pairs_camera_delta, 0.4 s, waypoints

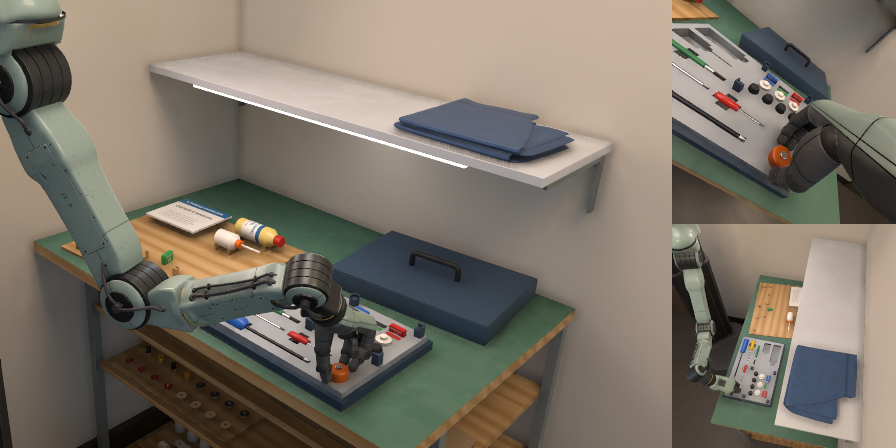R 4 259 1339, -8 91 40, 65 -26 71, 41, tips 19 26 149, 30 86 150, 8 86 149, -13 50 71. Base. Camera 1625, 6 -91 -40

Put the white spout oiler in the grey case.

position x=-19 y=-58 z=+23 rotation rx=+0.8 ry=+0.0 rz=-1.2 grip=+12 thumb thumb_x=+0 thumb_y=-6 thumb_z=+0 index index_x=+0 index_y=+6 index_z=+0 middle middle_x=+0 middle_y=+6 middle_z=+0 ring ring_x=+0 ring_y=-2 ring_z=+7 | base forward=+0 left=+0 turn_left=+0.0
